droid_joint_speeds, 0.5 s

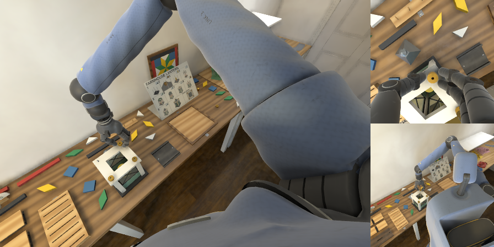R joints 106 2 -128 102 -51 8 -66, 672 106 208, 0 -1 -100, -28 -96 0, 27, tips 0 -26 176, 15 24 178, -15 24 178. Torso joints 890. Base. Camera 129 -34 901, 58 -26 -77, -40 -91 0

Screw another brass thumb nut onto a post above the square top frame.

[0.18, -0.15, -0.27, 0.04, 0.35, 0.10, -1.82, 0.82, 0.000, 0.000, 0.000, 0.000, 0.000, 0.000, 0.000, 0.000, 0.000, 0.001, 0.000, 0.000, 0.000]
